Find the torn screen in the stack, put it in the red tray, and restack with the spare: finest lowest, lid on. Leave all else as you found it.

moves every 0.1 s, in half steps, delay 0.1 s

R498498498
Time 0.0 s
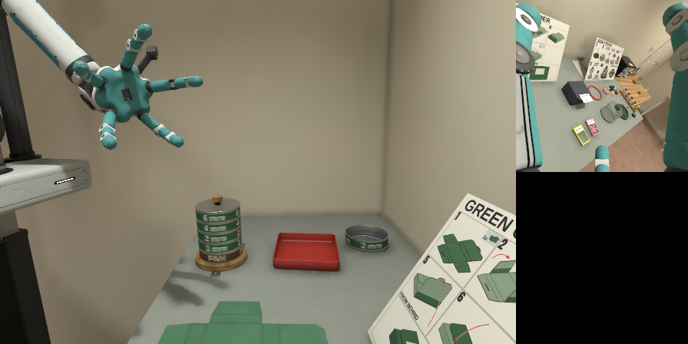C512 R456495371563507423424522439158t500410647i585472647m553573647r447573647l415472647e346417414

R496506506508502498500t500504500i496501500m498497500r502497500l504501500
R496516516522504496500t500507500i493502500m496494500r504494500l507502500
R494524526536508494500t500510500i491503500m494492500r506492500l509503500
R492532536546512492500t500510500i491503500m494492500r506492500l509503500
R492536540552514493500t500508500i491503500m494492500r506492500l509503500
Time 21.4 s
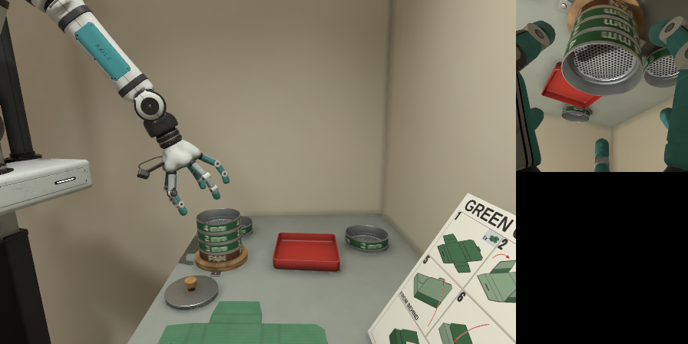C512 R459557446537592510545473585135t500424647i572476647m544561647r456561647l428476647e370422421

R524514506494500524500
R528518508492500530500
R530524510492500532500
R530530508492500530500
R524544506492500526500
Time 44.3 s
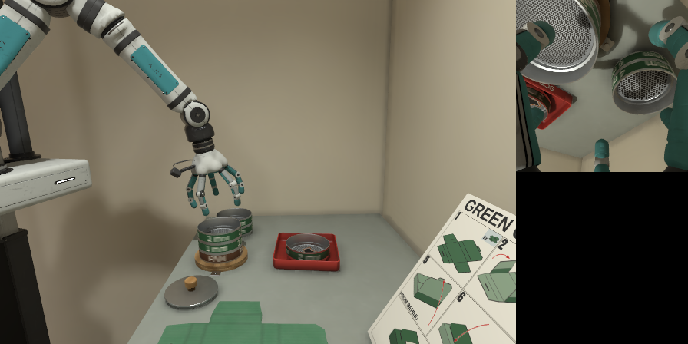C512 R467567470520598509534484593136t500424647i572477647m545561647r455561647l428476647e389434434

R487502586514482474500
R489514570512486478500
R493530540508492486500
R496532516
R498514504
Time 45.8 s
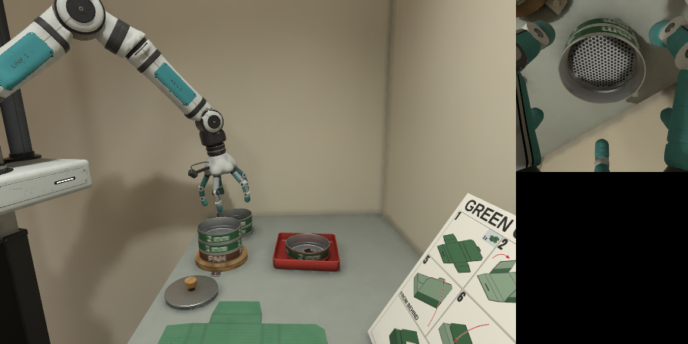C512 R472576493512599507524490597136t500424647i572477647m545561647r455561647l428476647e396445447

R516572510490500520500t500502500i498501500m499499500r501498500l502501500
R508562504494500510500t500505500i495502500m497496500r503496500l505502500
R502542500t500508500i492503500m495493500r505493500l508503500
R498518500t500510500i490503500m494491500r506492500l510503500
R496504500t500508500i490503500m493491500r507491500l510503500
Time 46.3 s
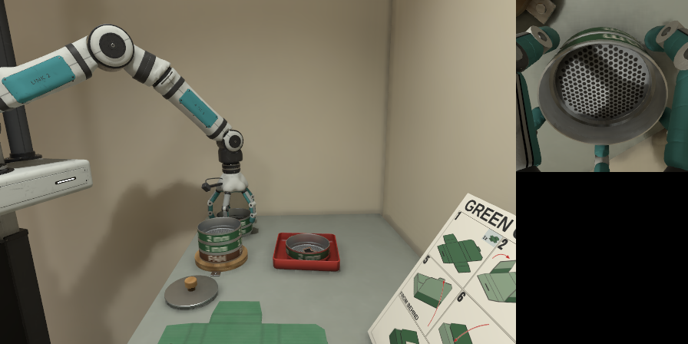C512 R475591494500600500525500597123t500431647i566479647m541556647r459556646l434479646e407463453

Rt500506500i495501500m497496500r503496500l505502500
Rt500496500i496501500m497496500r503496500l505502500
R498496498t500502500i488504500m492490500r508489500l513504500
R498482498t500509500i480507499m488484499r512483499l520507499
R498462496i479507499m487483499r513483499l521508499
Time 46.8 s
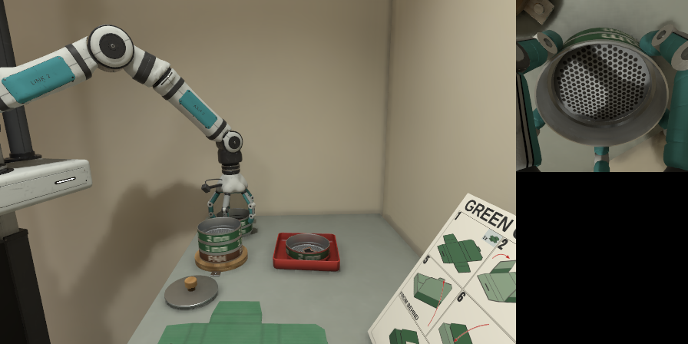C512 R475591494500600500525500597115t500433647i562479646m539552646r461552646l438479646e407463454

R496438486
R494422474500504500500
R493418460500506500500i479508499
R491426446500508500500
R489448426500512500500
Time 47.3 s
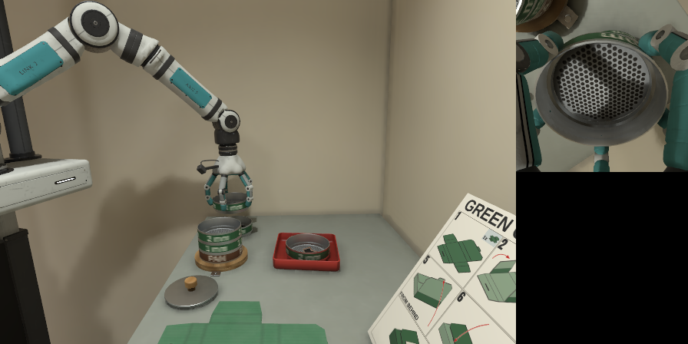C512 R474574488501600500528500596114t500433647i562479647m538551647r462551647l438479646e402452448

R485472412500514502500
R485488406500516502500
R485494406500516500500
R485498406498516500500
R485500410498516500500
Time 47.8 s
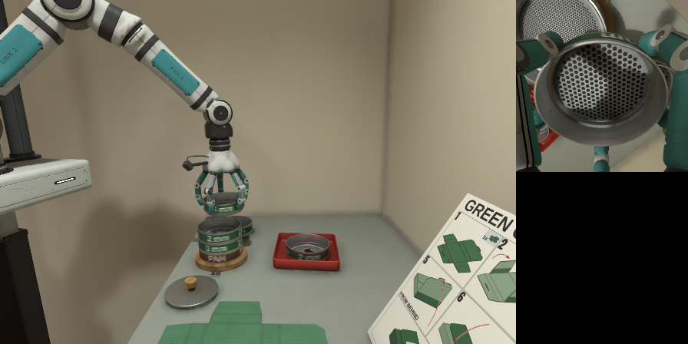C512 R471568466500600501540499592114t500433647i562479647m538551647r462551647l438479646e397441436

R487504428500514500500
R491508450500510500500
R494506474498506500500
hold
hold
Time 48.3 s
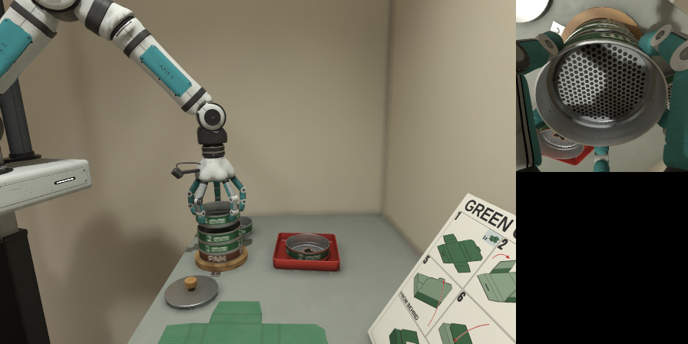C512 R469570449500600500550500587114t500433647i562479647m538551647r462551647l438479646e396438428

hold
R498510500
R500522502500498500500
R500524502
R498518500t500507500i485506499m490489499r509488499l516506499
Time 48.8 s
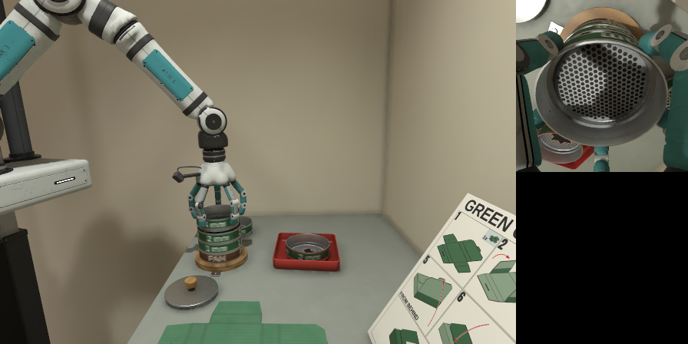C512 R469574449500600500549500587114t500433647i562479647m538551647r462551647l438479646e398440429

R496508498t500502500i495502500m497496500r503496500l505502500
R496502498t500499500i501500500m501500500r500501500l499500500
hold
Rt500499500m500501500r500501500
Rt500499500i501500500m500501500l499500500
Rt500497500i503499500m501502500r498502500l497499500
Rt500495500i506498500m504506500r496506500l494498500
Rt500496500i505499500m503505500l495499500
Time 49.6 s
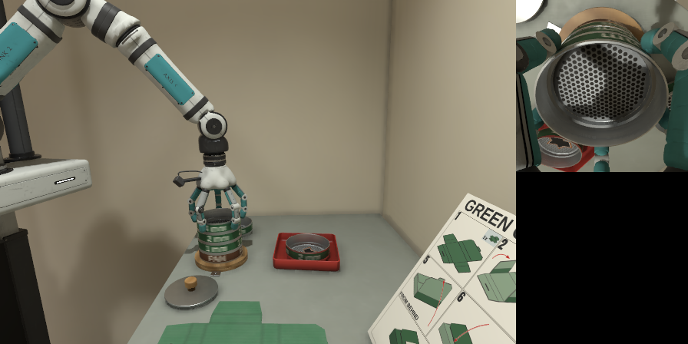C512 R469576449500600500549500587119t500431647i565478647m540554646r460554646l435478646e399441430

Rt500498500r498503500l498500500
hold
R498484500t500499500i501500500m501502500r500501500l499500500
R498460500t500497500i503499500m502503500r498503500l497499500
R492444516502496494500
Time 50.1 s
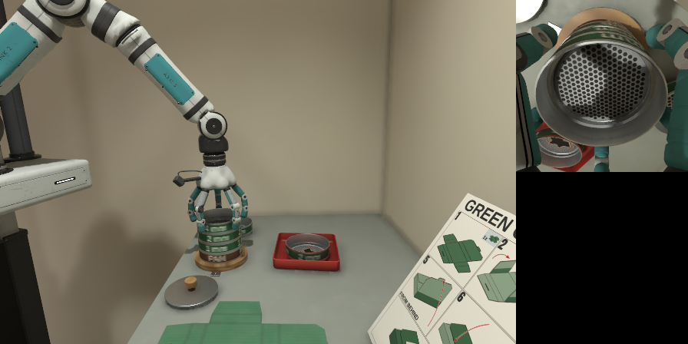C512 R469575449500600500549500587129t500427647i569477647m543559647r457559647l431477646e399440429

R485436542504490486500m501502500
R479446564506486478500i501500500l499500500
R477466576510484474500
R477482582512482474500
R477488584512482472500
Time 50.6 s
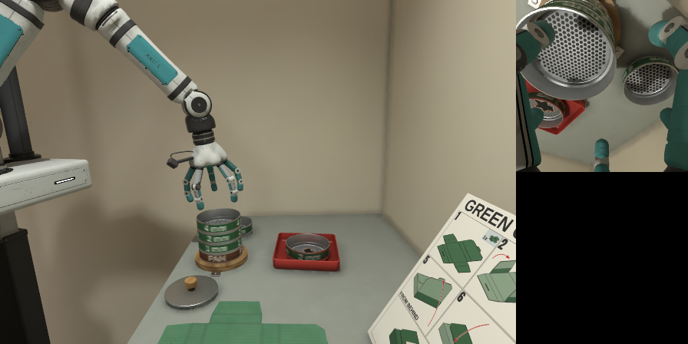C512 R466561463515599506540489591135t500424647i572476647m544561647r455561647l428476647e386431431

R477500582512482474500
R477512578514482474500
R481528558512486480500
R490542528
R496538508502498498500
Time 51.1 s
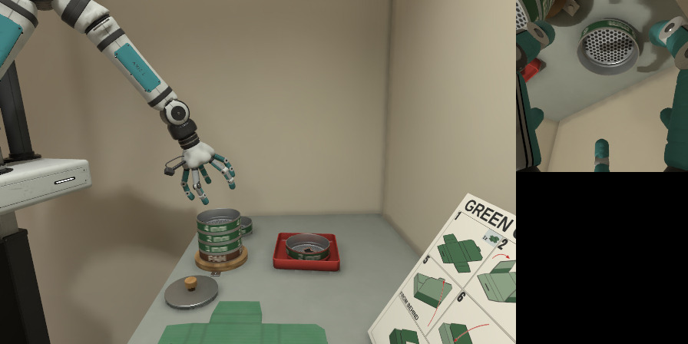C512 R461562483534592519521472594135t500424647i572476647m544561647r455561647l428476647e381430437

R498518500
hold
hold
hold
R500476500
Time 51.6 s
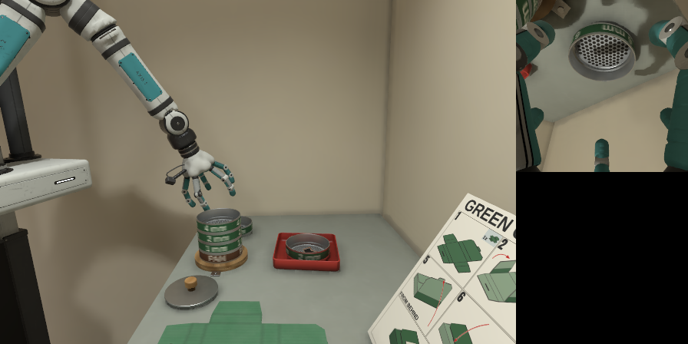C512 R461569485536591521519471594135t500424647i572476647m544561647r455561647l428476647e383432439

R504456502498500504500
R518462510492500514500
R534482520486500524500
R540508525484500528500
R540528525484500528500
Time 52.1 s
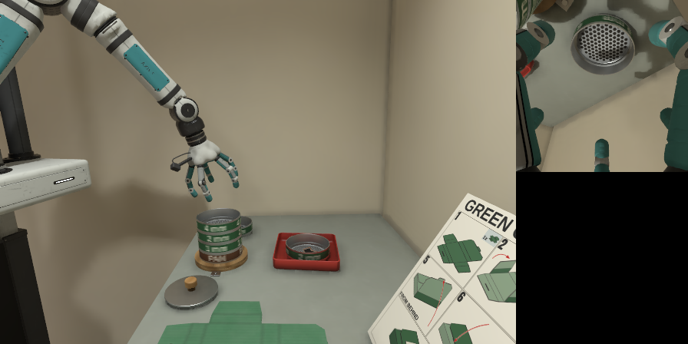C512 R465562488526595516521478595135t500424647i572476647m544561647r455561647l428476647e384433439

R534552520484500526500
R530572518486500524500
R522588514490500518500
R512594508494500510500
R504586502498500504500
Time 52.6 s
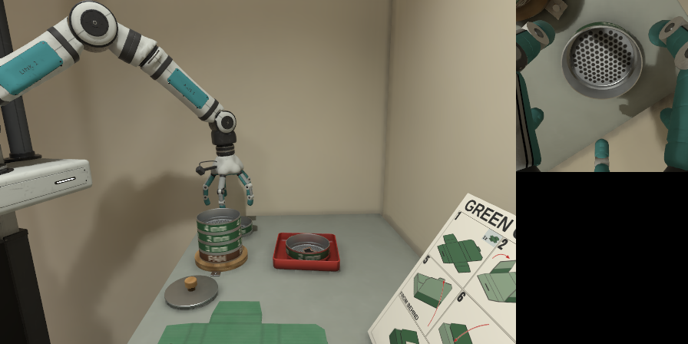C512 R473576493504600502524497597135t500424647i572476647m544561647r455561647l428476647e402454450

R502574500t500502500i499501500m499499500r501499500l502501500
R500558500500500500500t500506500i495502500m497496500r503496500l505502500
R498540500t500509500i492503500m495493500r505493500l508503500
R498518500t500510500i490503500m494492500r506491500l510503500
Rt500508500i490503500m494491500r507491500l510503500
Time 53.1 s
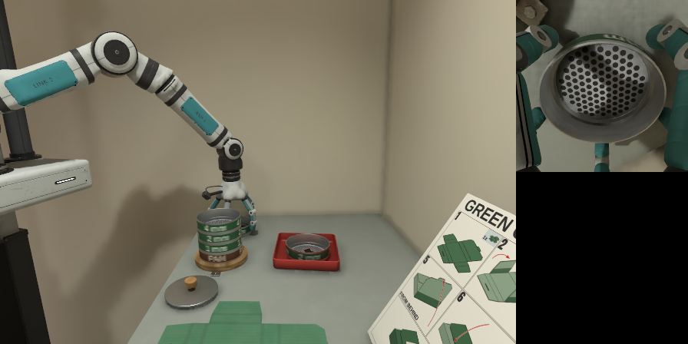C512 R475597494500600500524500597129t500428647i569478647m543559647r457559647l431478646e409467454

Ri495501500m497496500r503496500l505502500
Rt500496500i496501500
R498494498t500502500i488504500m493490500r507490500l512504500
R498480498t500508500i481507499m488484499r512483499l520506499
R498460498t500511500i479507499m487483499r513482499l522508499
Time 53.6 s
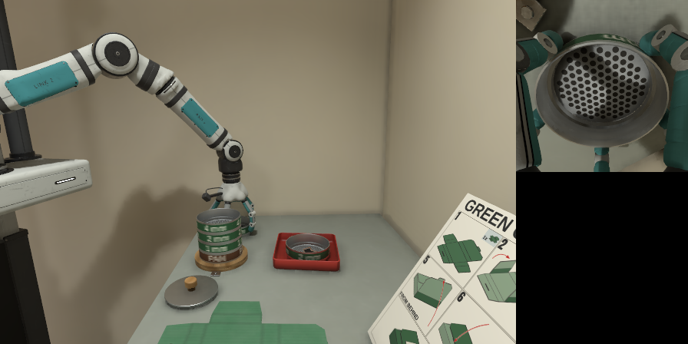C512 R475598494500600500524500597115t500433647i562479647m539552647r461552646l438479646e409467455

R496434496r513484499
R496414492
R496404488500502500500i479508499
R494404480500504500500
R494406468500506500500
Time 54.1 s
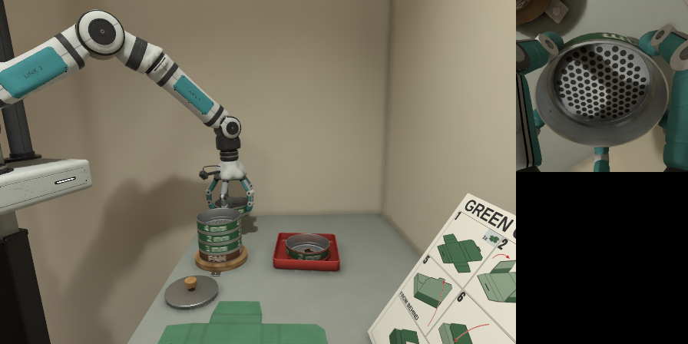C512 R474578492501600500525499597114t500434647i562479647m538551647r462552647l438479647e404456451

R493414454500506500500
R489438432500510502500
R487464414500514502500
R485482404500516500500
R485492402498516500500
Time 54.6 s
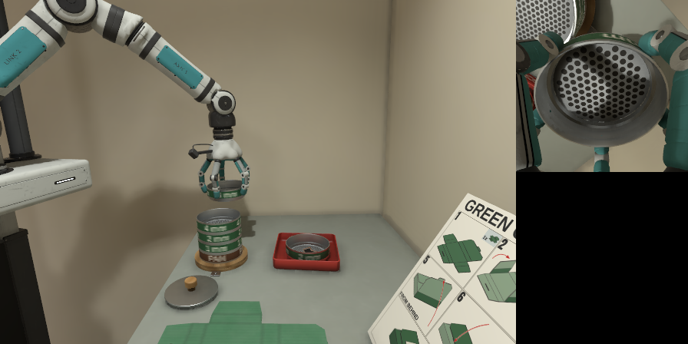C512 R472561474500600501535499594114t500434647i562479647m538551647r462552647l438479647e396442440

R485498404498518500500
R485500408500518500500
R487506426500514500500
R491510448498510500500
R494506474
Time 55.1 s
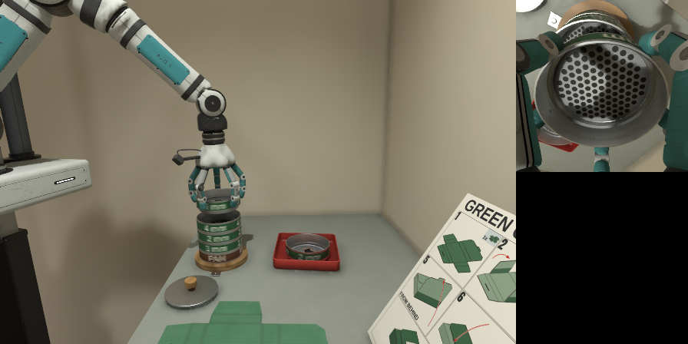C512 R469562451501600501548499588114t500434647i562479647m538551647r462552647l438479647e392435429

R496500492
hold
hold
R498510500
R500522500
R500524500
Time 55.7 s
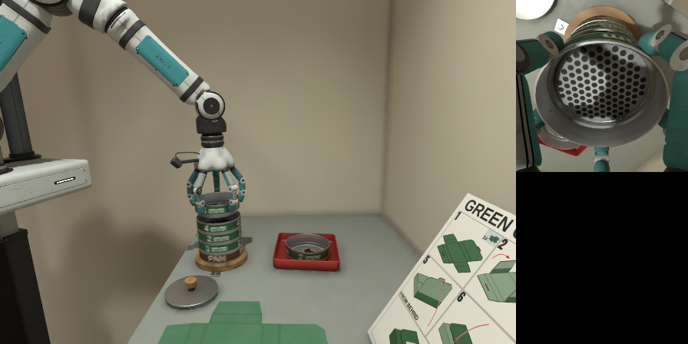C512 R469564449500600500549500587114t500434647i562479647m538551647r462552647l438479647e393436428

R498518500t500507500i485507499m490488499r509488499l516506499
R496510498t500502500i495502500m497496500r503496500l505502500
Rt500499500i501500500m500501500r500501500l499500500
hold
Rt500499500m501500500r500501500
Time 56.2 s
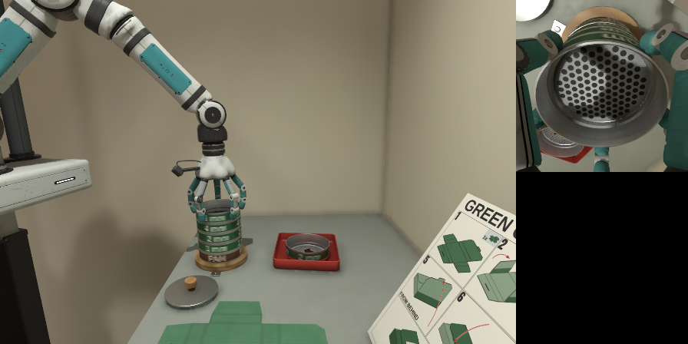C512 R469569449500600500549500587118t500432647i564478647m540553646r461554646l436478646e396438429

Rt500499500i501500500m501500500l499500500
Rt500497500i503499500m502502500r498502500l497499500
Rt500495500i506498500m504506500r496506500l494498500
Ri505499500m503505500r497505500l495499500
Rt500498500m501503500r498503500
R498496500i501500500
R498480500
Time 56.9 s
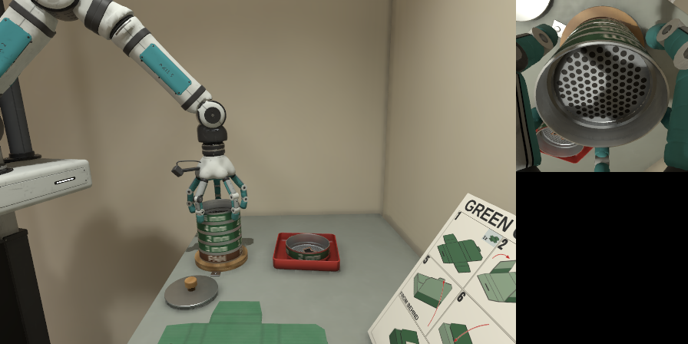C512 R469569449500600500549500587129t500427647i569477647m543558647r457559647l431477647e396438428

R496462496t500504500i499501500m499499500r501498500l502501500
R488448482502504496500t500508500i495502500m497496500r503496500l505502500
R478444466504506490500t500510500i492503500m495493500r505493500l508503500
R469458448504510484500t500509500i490503500m493492500r506492500l510503500
R461478431504514480500i490503500m493491500r507491500l511504500
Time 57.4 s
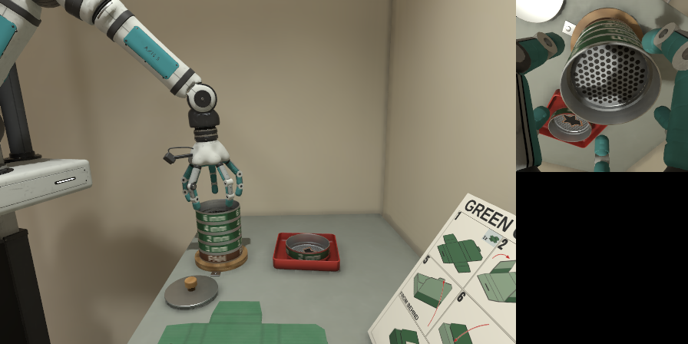C512 R466558444506600502552495585115t500436647i563479647m539553647r461554647l437479646e388431425

R457494425504514478500t500504500i489504500m493491500r507491500l511504500
R457502425502516478500t500504500i489504500m493491500r507491500l511504500
R457508425502516478500t500505500i489504500m493491500r507491500l511503500
R459512427502516478500t500507500i489503500m493490500r507490500l511503500
R461522431500516480500t500509500i489503500m493490500r507490500l511504500
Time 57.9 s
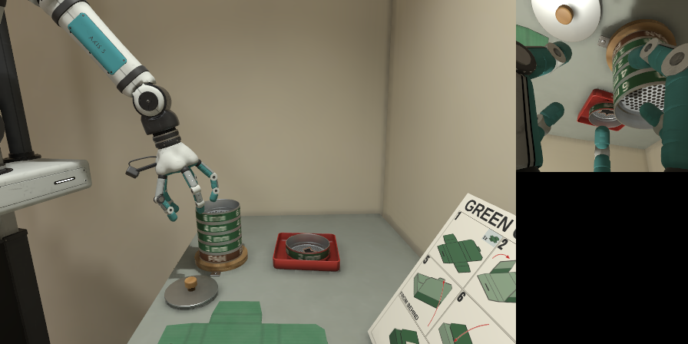C512 R456558424527596503561480576087t500444647i547485647m529540647r471540647l453485647e372423416

R465538440498516484500t500510500i489504500m493490500r507490500l511504500
R475558456498512490500t500510500i489504500m494491500r506491500l510504500
R482572470500508494500t500511500i495502500m497496500r503496500l505501500
R486576474500506498500t500511500i496501500m498497500r502497500l504501500
R486572476500506500500t500506500
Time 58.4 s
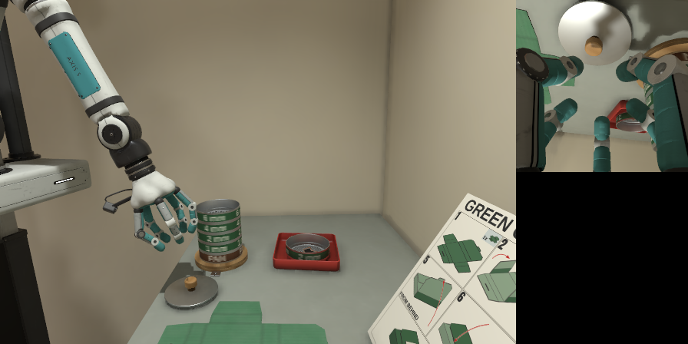C512 R449573412538593499567473569057t500460647i534489647m520528647r480528647l467489647e375424413

R490556480
R492536484t500504498i493502498m496495498r504494498l506502498
R494518492500502500500t500502500i499500500m500499500r500499500l501500500
Rm501501500l499500500
hold
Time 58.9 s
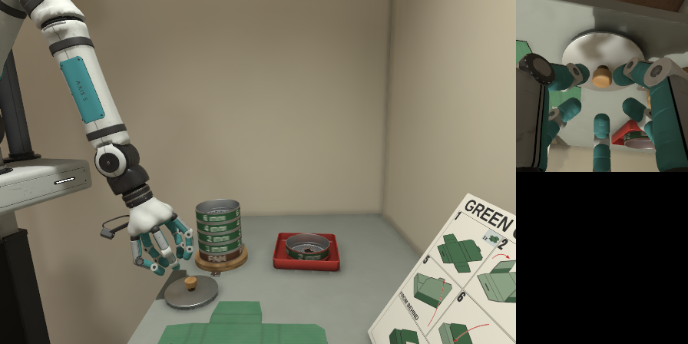C512 R448584408537593498569473567047t500467646i529490646m518525646r482525646l471490646e388431411

hold
R504500498500500506500t500504499i497501500m498497500r502497500l503501500
R510502498500500514500t500506499i496502500r503497500l504501500
R518506498502498522500t500505500m497496500l504501500
R524508498502498526500t500503499i495502498m497496498r503496498l504501498
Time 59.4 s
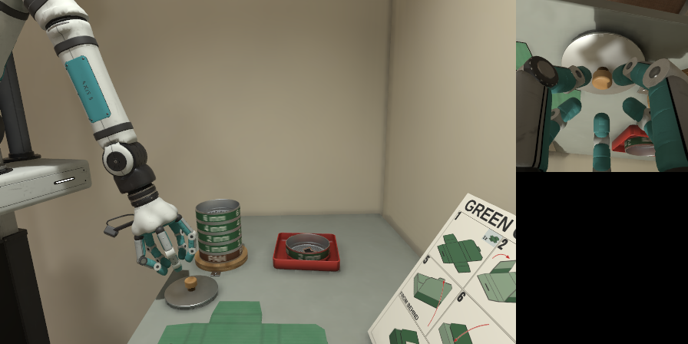C512 R449585408530595498571478567043t500471646i528491647m518524646r483524647l472491646e389431411

R526512498502500530500t500500501i499500500m499500500r501499500l501500500
R526516500502500530500m500500501
R522528500502500526500r499501501
R516536498502500520500
R508536498500500512500t500500499
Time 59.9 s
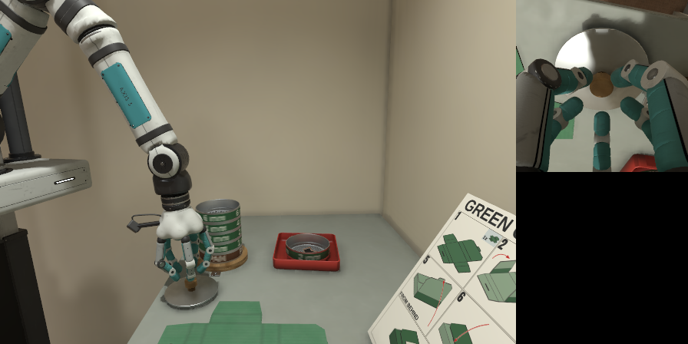C512 R456591408504600500574497567040t500472647i526491647m517523647r484522647l473491646e400439410

R502528500t500503499i498501500m499498500r501499500l501501500
R498516500500500500500t500507500i495502500m497495500r503496500l504502500
Rt500510500i492503500m495493500r505493500l507503500
R498500498t500511500i490503500m493491499r506491500l510503500
R498498500500500500500t500505500m496495499r506491500l511503500
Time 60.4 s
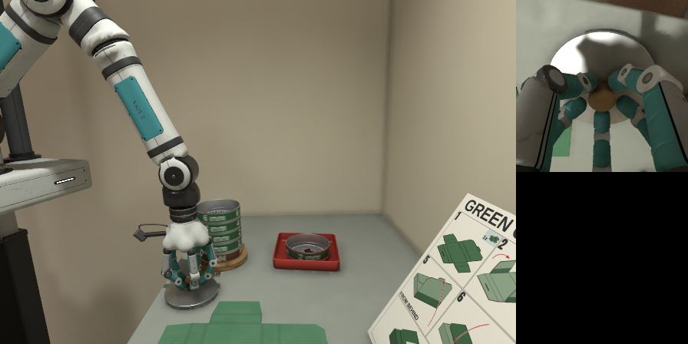C512 R456597408500600500574500567030t500478647i522493647m514519647r486519647l476493646e406445410

R498498500t500499499i494502499m499499499r501499499l505501500
Rt500505498i495502497m496495497r504496497l503501498
R498498498t500511495i488504493m492490494r508490493l509503494
R498482500t500515493i482506489m489484490r512484489l516505490
R500460502t500515492i481506488m488483489r513483488l518506489
R500432506500498500500
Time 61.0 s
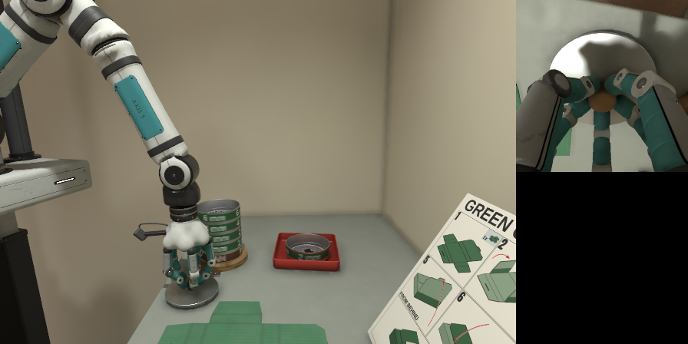C512 R457596408500600500574500567022t500482647i517495647m511516647r488516647l482494647e405445410

R500412512500496500500
R502402516500496500500i482506489
R504398518500496500500
R504398518500494500500
R506402522502494502500
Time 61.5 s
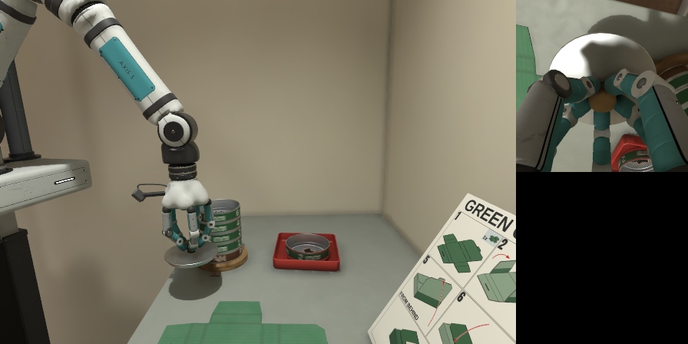C512 R457575411501600500572500569021t500483647i517495647m511515647r489516647l483495646e390432413

R512416538502490502500
R517436558500486500500
R521466580500482500500
R525488592500480500500
R527498594500478500500
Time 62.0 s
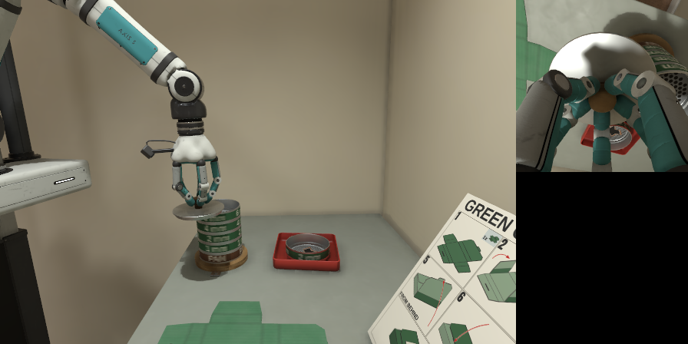C512 R462553426500600500563500577021t500483647i517495647m511516647r489516647l483495646e382427417

R525500590502480500500
R521504574502484500500
R513506552502490500500
R506504526502494498500
hold
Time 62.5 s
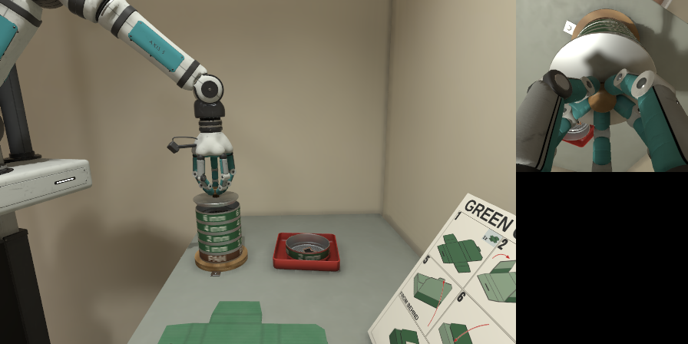C512 R468554448500600500550500587021t500483647i517495647m511516647r489516647l483495646e388432426

hold
hold
R496510498500502500500
R496522496
R496524496
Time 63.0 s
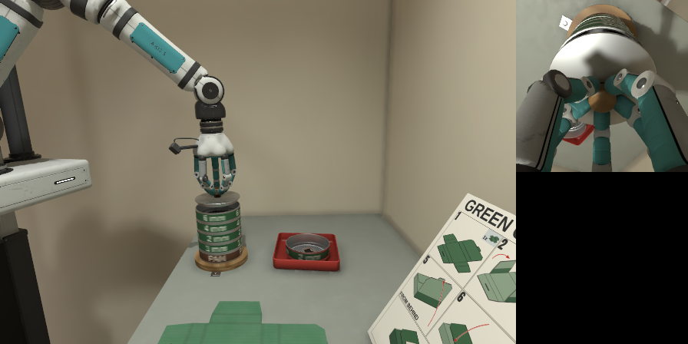C512 R469555449501600500549499587021t500483647i517495647m511516647r489516647l483495646e389432427

R496518498500500500500t500511495i486504493m492487493r510487492l513505493
R496510498t500504499i495502498m497495498r503495498l505502498
Rt500499500i501500500m500500499r499500500l499500500
Rm500501500
Rt500499499r500500499
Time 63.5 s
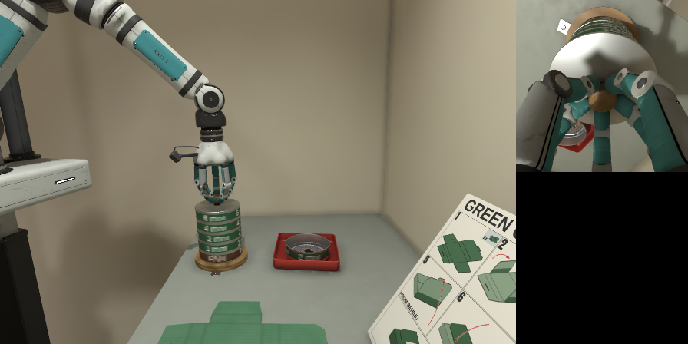C512 R468560449500600500550500587024t500481648i519494647m512517647r488517648l481494647e391434427

R498500500i500500499m500500499r500501499l499500499
Rt500497499i503499499m502502499r498502499l497499499
Rt500493500i506498500m504505500r496505500l493497500
Rt500489500i510497500m506508500r495507500l490496501
Ri508497500r496506500
Rt500498500i502499500m501501500r500501500l499500500
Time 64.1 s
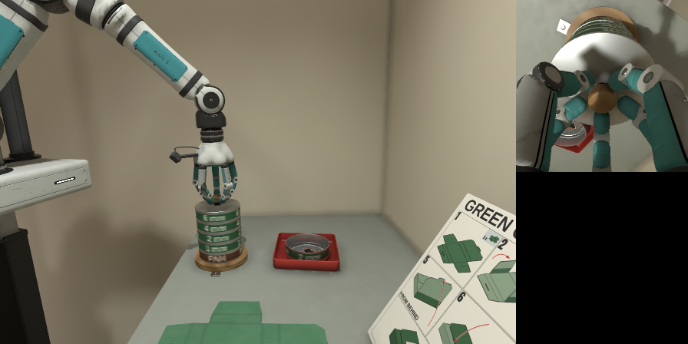C512 R469560449500600500550500587037t500474647i524492647m516521647r484521647l475492646e391434427

R496484498t500499500i501499500m500501500r500501500l499500500
R494464498t500497500i504499500m502503500r498503500l497499500
R476450492502500492500t500493500i508498500m504506500r495507500l493498500
R452446481504502482500t500490500i510497500m506508500r494509500l491497500
R430452473506502476500t500489500i511496500m507509500r493509500l489496500
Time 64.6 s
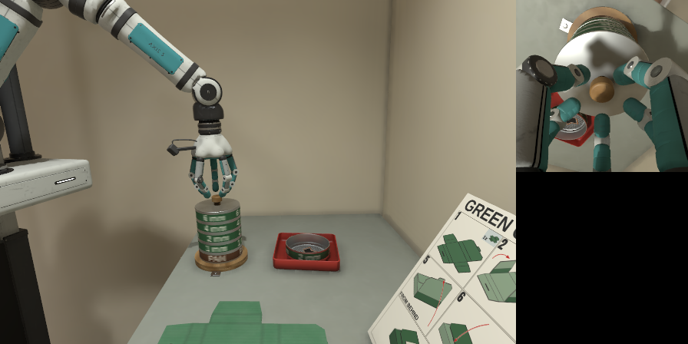C512 R468555448501600500550499587047t500468647i530490646m518526647r482525647l470490647e386430426

R418466469508502472500t500489500i511496500m507509500r493509500l489496500
R416474469508502470500t500489500i511496500m507509500r493509500l489496500
R418476471508502470500t500489500i511496500m507509500r493509500l489497500
R430480475506502474500t500489500i511496500m507510500r493510500l489497500
R446486479504502482500r495507500
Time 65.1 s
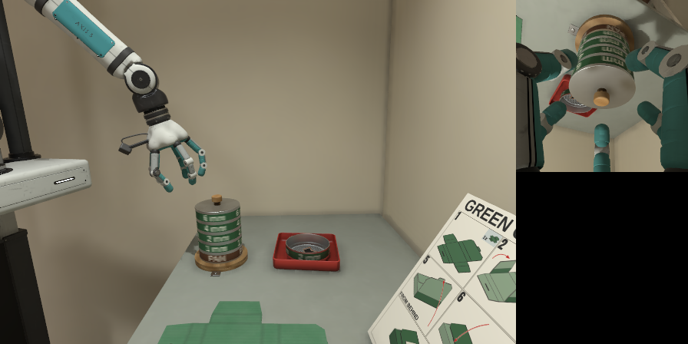C512 R447544441529595508548478585084t500449647i547485647m529540647r471540647l453485647e354418417

R468492488502500490500
hold
R498500498i501500500
hold
hold
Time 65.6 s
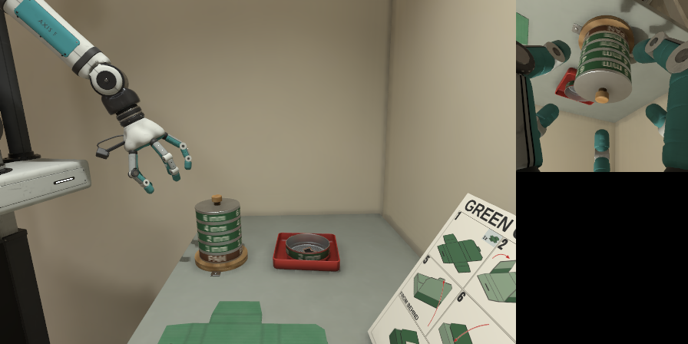C512 R439542438538592509546472584100t500442647i555482647m534547647r466547647l446482647e342417414

hold
hold
hold
R500500498
hold
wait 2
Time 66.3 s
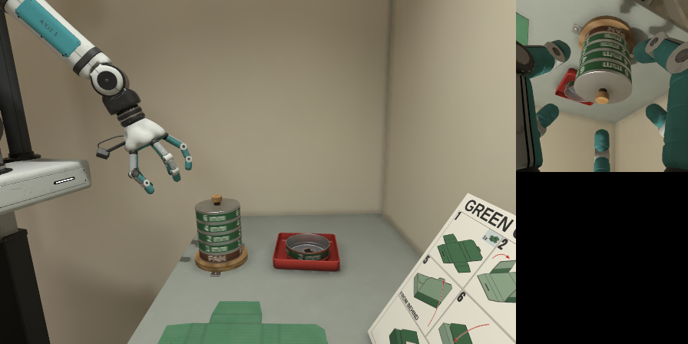C512 R440543438538592509546472584100t500442647i555482647m534547647r466547647l445482647e342417414

R498498498
hold
hold
hold
hold
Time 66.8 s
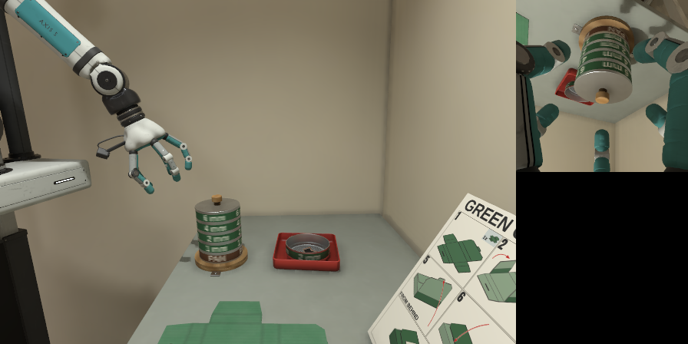C512 R440543438538592509546472584100t500442647i555482647m534547647r466547647l445482647e342417414

hold
hold
hold
hold
hold
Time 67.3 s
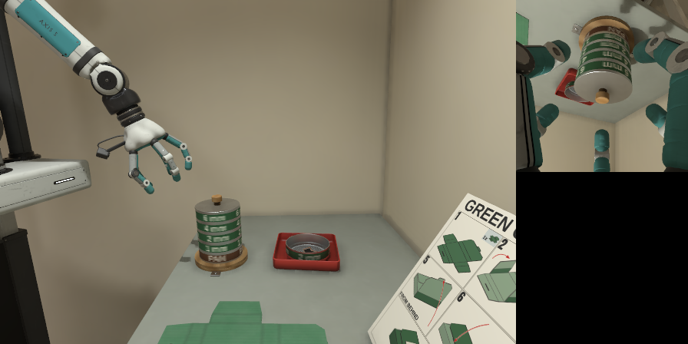C512 R440543438538592509547472584100t500442647i555482647m534547647r466547647l445482647e342417414

done
